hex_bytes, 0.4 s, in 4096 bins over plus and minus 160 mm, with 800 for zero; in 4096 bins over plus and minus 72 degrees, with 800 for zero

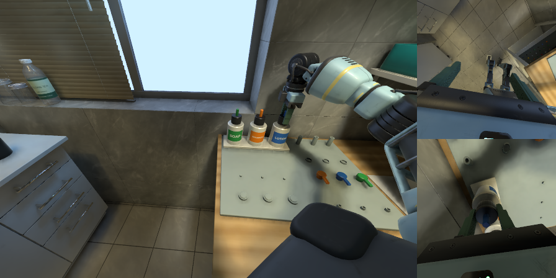R 322 301 553, 0 100 0, -16 0 -99, 43. L -321 106 -25, 0 100 0, 84 0 54, 110. Base. Head -33 36. Camera 456, 0 59 80, 100 0 0

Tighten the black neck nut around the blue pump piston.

8018018048018009FA780800800800800800800000800800800800800
